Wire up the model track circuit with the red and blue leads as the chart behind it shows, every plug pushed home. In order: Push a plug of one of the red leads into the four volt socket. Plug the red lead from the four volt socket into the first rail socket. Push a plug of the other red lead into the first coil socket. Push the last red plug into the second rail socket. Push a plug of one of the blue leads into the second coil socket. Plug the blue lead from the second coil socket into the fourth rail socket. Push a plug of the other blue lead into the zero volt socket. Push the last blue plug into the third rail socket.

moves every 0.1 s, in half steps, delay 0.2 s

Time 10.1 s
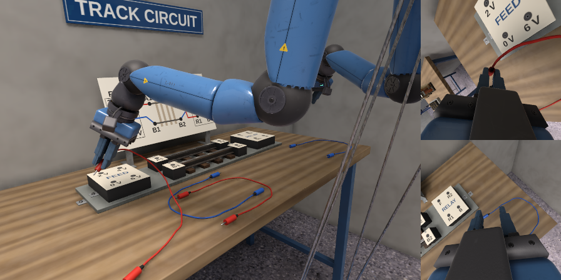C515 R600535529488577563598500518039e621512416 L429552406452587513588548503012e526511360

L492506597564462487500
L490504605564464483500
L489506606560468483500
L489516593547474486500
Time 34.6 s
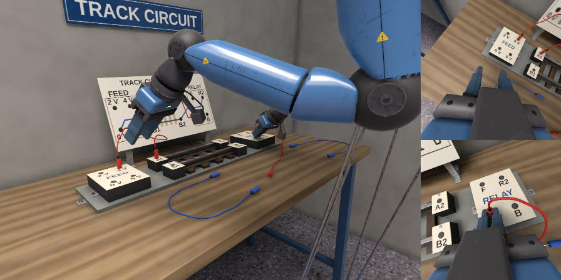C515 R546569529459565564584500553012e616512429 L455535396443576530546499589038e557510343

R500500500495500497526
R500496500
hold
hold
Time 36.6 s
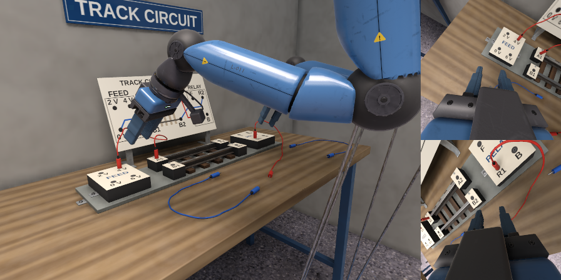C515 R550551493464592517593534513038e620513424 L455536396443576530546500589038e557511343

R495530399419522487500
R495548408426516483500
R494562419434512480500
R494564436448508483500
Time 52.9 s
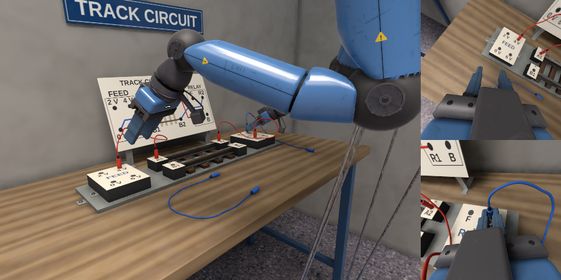C515 R541568557425554539546500589012e606501466 L455535396443576530546499589038e557510343

hold
hold
R501530498
R500534500
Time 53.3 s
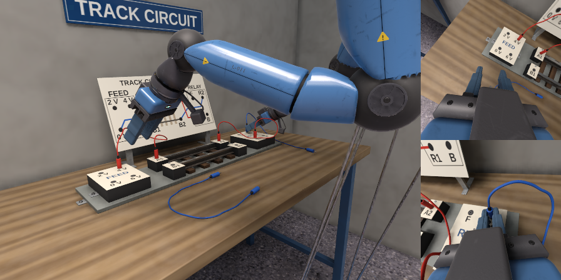C515 R541568557425553539546500589012e606501467 L455535395443576531546499589038e557510343

R500534500
R500532500
R500534500
hold
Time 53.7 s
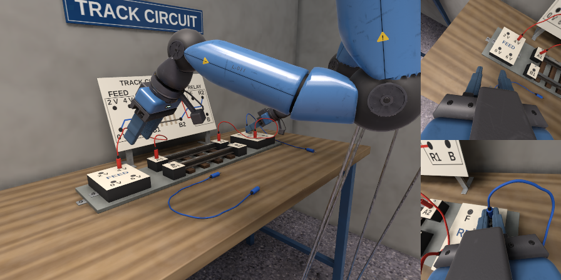C515 R541569557425553539546500589012e606500468 L455535395443576531546499589038e557510343

hold
R500516500
R500500500496500494526
R500498500
R500496500
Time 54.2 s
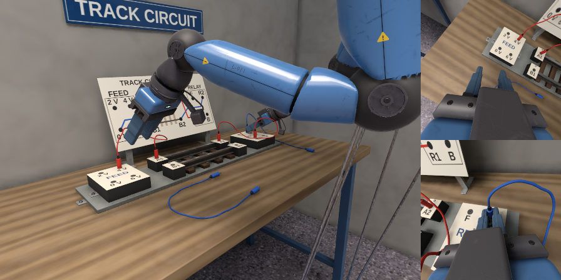C515 R541569557425554539546500589012e607502466 L455536396443576530546499589038e557511343

hold
hold
hold
hold
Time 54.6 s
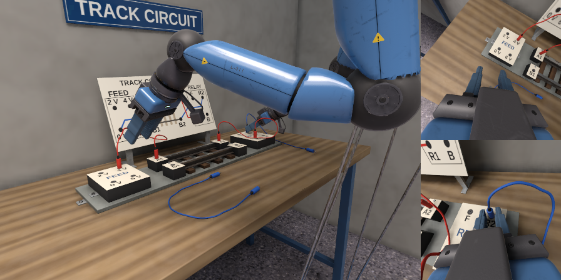C515 R541569557426555539546500589036e607502466 L455535396443576530546500589038e557511343

hold
hold
R513486491
R528468485
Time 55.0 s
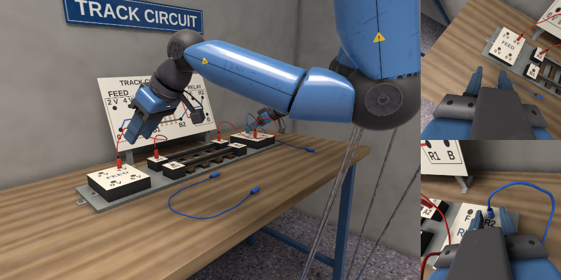C515 R541569557426555538546500589038e607502466 L455536396443576530546500589038e557511343

R539444479499496497500
R547426472498492495500
R566436457496490491500
R583456441496486487500
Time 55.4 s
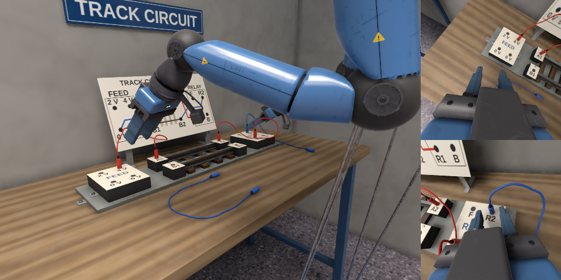C515 R548560553426556537544500590038e612507455 L455536396443576530546500589038e557511343

R590476431493484483500
R595492427488486479500
R597500423486490475500
R597500423483492471540
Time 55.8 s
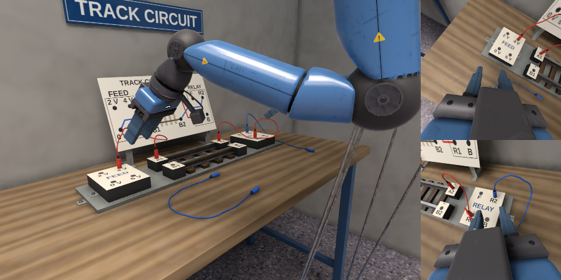C515 R567551540430566527535499594038e618511443 L455536396443576530546500589038e557511343

R597500423480496468540
R597502423479502467540
R597502423477506466540
R599502422474510467540
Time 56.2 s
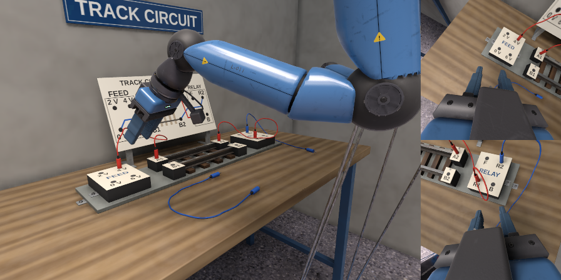C515 R588551523446583515533504594041e620512434 L455536396443576530546500589038e557511343

R597508423475512470532
R589516428478514473500
R569528443481512479500
R546540461486510484500
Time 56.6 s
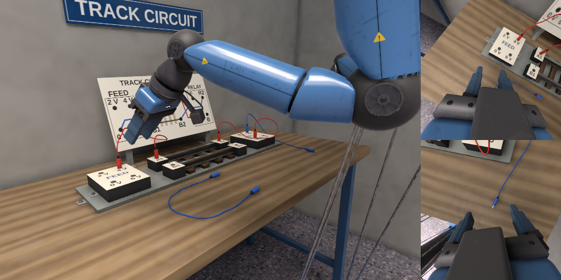C515 R607551508466594504541511590091e620512428 L455536396443576530546500589038e557511343

R524540479492506489500
R508528493496502496500
R502516501
R499506502498500499500
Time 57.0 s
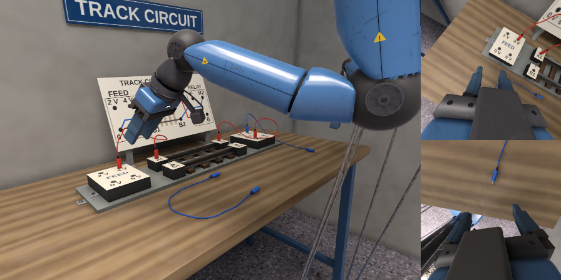C515 R618559499478597496550515585094e620513422 L455536396443576530546500589038e557511343

R500500500
hold
hold
hold
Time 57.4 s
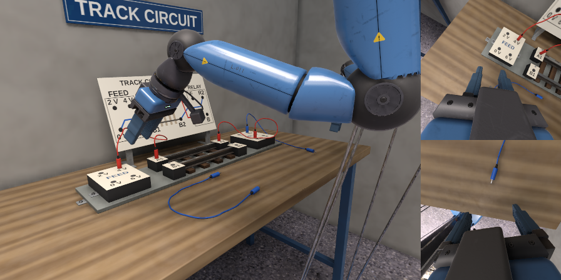C515 R619561499478597495550516585094e620513423 L455536396443576530546500589038e557511343

R489508508493506496460
R479518516485512490460
R474524521476518486460
R470526523472522479460
R467526526474526471465
